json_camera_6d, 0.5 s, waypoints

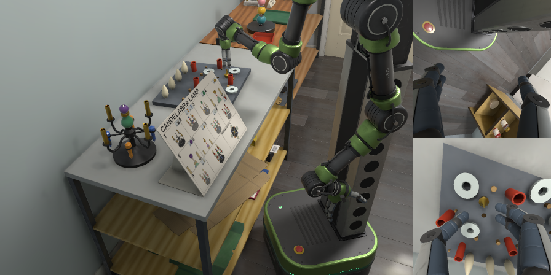R 100 -386 1956, 8 78 62, 3 62 -78, 46, tips 0 -32 146, 12 31 147, -12 31 147. L 550 281 1508, 45 65 61, 87 -46 -16, 126, tips 0 75 145, 12 -74 147, -12 -74 147. Base. Camera 1810, -7 -78 -62
{"right": {"position": [0.100, -0.386, 1.956], "rotation": [0.997, -0.075, -0.027, 0.026, 0.621, -0.784], "gripper": 0.046, "thumb": [0.000, -0.032, 0.146], "index": [0.012, 0.031, 0.147], "middle": [-0.012, 0.031, 0.147]}, "left": {"position": [0.550, 0.281, 1.508], "rotation": [-0.179, -0.604, 0.777, 0.874, -0.460, -0.156], "gripper": 0.126, "thumb": [0.000, 0.075, 0.145], "index": [0.012, -0.074, 0.147], "middle": [-0.012, -0.074, 0.147]}, "base": [0.000, 0.000, 0.000]}

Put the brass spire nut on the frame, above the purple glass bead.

{"right": {"position": [0.104, -0.351, 1.981], "rotation": [0.997, -0.070, -0.034, 0.017, 0.621, -0.784], "gripper": 0.039, "thumb": [0.000, -0.028, 0.146], "index": [0.012, 0.028, 0.147], "middle": [-0.012, 0.027, 0.147]}, "left": {"position": [0.550, 0.281, 1.508], "rotation": [-0.179, -0.604, 0.777, 0.874, -0.460, -0.156], "gripper": 0.126, "thumb": [0.000, 0.075, 0.145], "index": [0.012, -0.074, 0.147], "middle": [-0.012, -0.074, 0.147]}, "base": [0.000, 0.000, 0.000]}
